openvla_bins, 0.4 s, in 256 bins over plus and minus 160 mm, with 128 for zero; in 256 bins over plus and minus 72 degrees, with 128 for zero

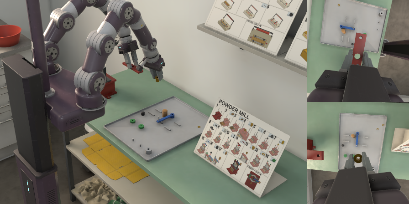R 21 -128 2348, 20 65 73, 81 31 -50, 26. L -108 -194 2478, 25 95 21, -77 32 -55, 32. Base. Camera 2276, 0 -85 -52

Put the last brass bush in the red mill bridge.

127 127 129 128 128 128 44 127 128 129 128 128 128 0 128 220 128
